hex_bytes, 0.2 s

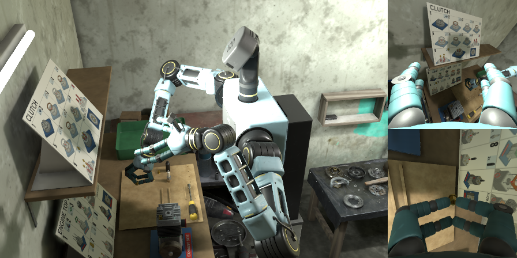R -279 1132 1314, -39 90 -22, -90 -42 -13, 5, tips 19 -10 109, 19 12 110, -19 7 107, -19 -7 108. L -136 665 955, -82 32 47, 41 -23 88, 112, tips 19 66 131, 19 -66 131, -19 -66 131, -19 66 131. Base. Camera 1305, -2 55 83, 100 3 0

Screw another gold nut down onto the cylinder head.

A1582972291582A36EFFF8008008008008008008008008008008008008017FE804800800800000800800800800800800800800800800800800800800800
